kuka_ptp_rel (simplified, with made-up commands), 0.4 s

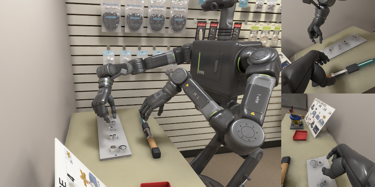R joints 74 26 -71 71 91 -57 2, 572 -29 947, -24 27 -93, 75 66 0, 19, tips 15 21 124, 16 68 125, 6 44 74, -10 40 66, -22 39 59. L joints 47 24 -58 127 30 -92 69, 383 -9 941, -6 -27 -96, -98 19 1, 58, tips 15 -11 124, 21 -83 126, 4 -84 125, -12 -84 122, -28 -86 110. Torso joints 313. Base. Camera 750 646 1285, -40 -86 -31, -91 42 2

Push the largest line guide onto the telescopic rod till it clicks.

R: PTP_REL {A1 -0.03, A2 -0.02, A3 0.00, A4 -0.05, A5 -0.01, A6 0.00, A7 -0.04}
R: GRIP(21.4)
R: SET_thumb({thumb_x -0.6, thumb_y 1.7, thumb_z 0.0})
R: SET_index({index_x -1.3, index_y 2.9, index_z 0.3})
L: PTP_REL {A1 -5.03, A2 -8.00, A3 -5.80, A4 -7.37, A5 -7.94, A6 8.67, A7 0.87}
L: GRIP(58.0)
